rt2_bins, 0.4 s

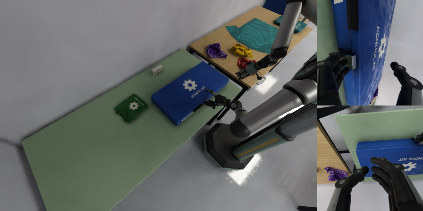R 375 -12 242, 42 0 -91, -2 100 0, 5, tips 0 -12 145, 23 10 146, 0 10 146, -23 10 147. L 434 247 112, 88 2 -48, 48 0 88, 102, tips 0 59 145, 23 -61 146, 0 -61 146, -23 -58 147. Base. Camera 195 1000 1053, 38 -35 -85, -64 -77 3

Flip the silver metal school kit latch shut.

0 128 128 128 128 128 128 245 128 128 128 128 128 128 128 128 128 128 128 128 123 128 127 128 130 128 81 128 128 128 128 131 128 128 130 129 128 128 128 128 128 128
